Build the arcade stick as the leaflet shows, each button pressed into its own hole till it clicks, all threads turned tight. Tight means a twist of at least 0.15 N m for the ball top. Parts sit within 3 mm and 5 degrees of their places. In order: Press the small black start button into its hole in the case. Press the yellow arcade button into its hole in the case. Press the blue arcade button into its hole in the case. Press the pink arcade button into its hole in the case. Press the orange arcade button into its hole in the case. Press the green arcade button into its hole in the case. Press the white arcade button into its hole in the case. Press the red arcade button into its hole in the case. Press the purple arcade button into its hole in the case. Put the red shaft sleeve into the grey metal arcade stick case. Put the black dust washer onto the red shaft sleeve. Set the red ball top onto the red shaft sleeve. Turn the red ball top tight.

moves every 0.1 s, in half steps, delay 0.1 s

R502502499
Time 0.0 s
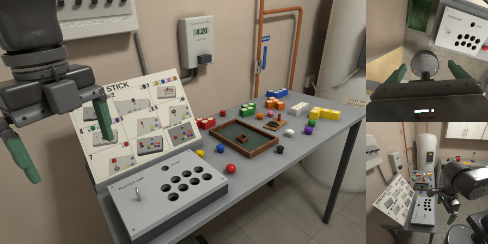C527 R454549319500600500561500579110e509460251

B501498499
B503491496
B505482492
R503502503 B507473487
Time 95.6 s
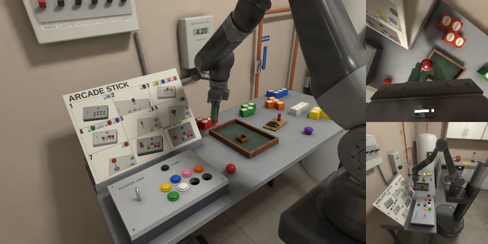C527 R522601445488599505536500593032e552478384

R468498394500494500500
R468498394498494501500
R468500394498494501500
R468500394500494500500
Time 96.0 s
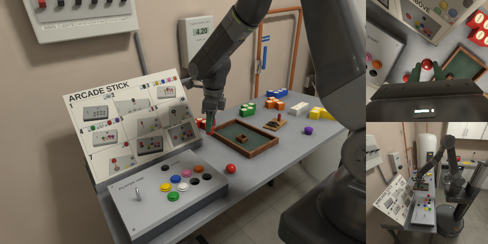C527 R515601422489599504532500595032e550472370

R467498392500494500500
R465498393498494501500
R468500394498494501500
R470500400498494501500
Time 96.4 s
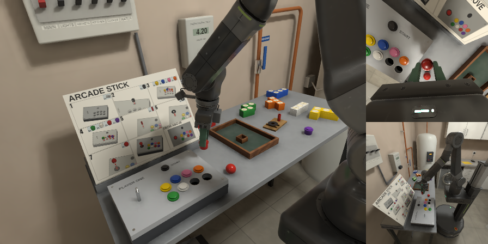C527 R507601399489599504527499596032e549468357

R471500406498494501500
R472502416498494501500
R476506425498494501500
R481510438
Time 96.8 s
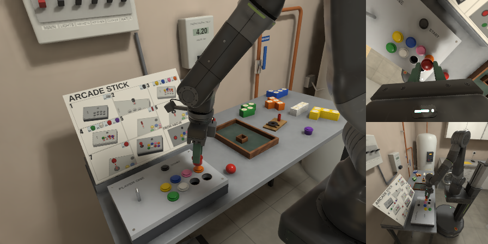C527 R501601379489599503523500597032e548466347

R487512451500498500500
R492516471
R497520486
R498514496
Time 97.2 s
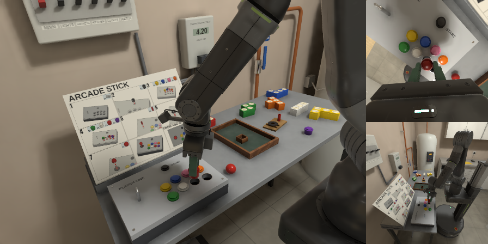C527 R498603370489599503522500598032e545466342

hold
hold
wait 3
R505502502
hold
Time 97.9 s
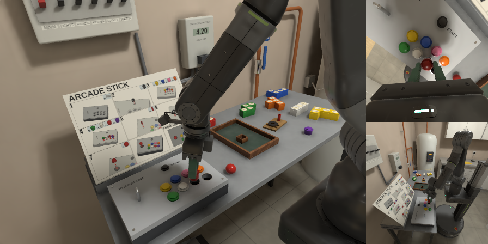C527 R498604370489599503522500598032e544467342

R503502501
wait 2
R502510499
R502520499
R502522499
